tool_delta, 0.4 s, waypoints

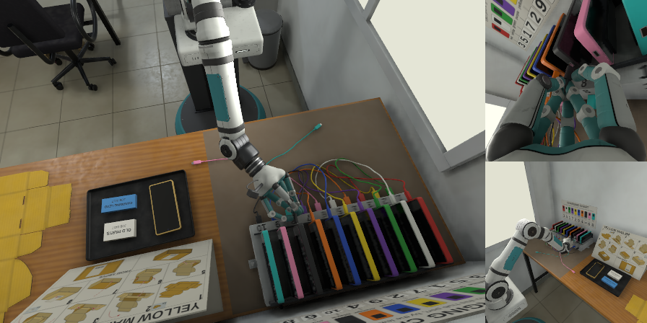R 135 686 142, 68 21 -70, 1 96 29, 0, tips 0 -11 146, 26 -8 143, 4 -4 147, 0 7 150, -6 -2 150. Base. Camera 1599, -2 92 39, 100 2 0

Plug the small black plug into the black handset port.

R503498503501509503503t500507496i500500500m489494494r508482490l518506490 B500500500
